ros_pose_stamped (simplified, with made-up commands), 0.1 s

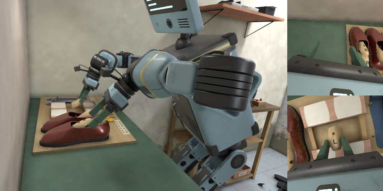R 558 -186 100, 40 6 -92, 20 -98 2, 35. L 491 232 169, 67 1 -74, 2 -100 0, 87. Base. Camera 485 849 423, -23 -94 -26, -97 21 11
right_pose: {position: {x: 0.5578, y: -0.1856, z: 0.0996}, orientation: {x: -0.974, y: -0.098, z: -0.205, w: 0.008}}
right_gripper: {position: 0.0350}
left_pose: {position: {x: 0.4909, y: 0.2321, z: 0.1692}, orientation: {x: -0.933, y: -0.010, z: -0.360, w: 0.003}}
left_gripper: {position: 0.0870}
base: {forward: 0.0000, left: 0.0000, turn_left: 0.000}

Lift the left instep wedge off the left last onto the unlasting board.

right_pose: {position: {x: 0.5603, y: -0.2142, z: 0.0866}, orientation: {x: -0.975, y: -0.099, z: -0.197, w: 0.005}}
right_gripper: {position: 0.0000}
left_pose: {position: {x: 0.4909, y: 0.2322, z: 0.1693}, orientation: {x: -0.933, y: -0.010, z: -0.360, w: 0.003}}
base: {forward: 0.0000, left: 0.0001, turn_left: 0.000}
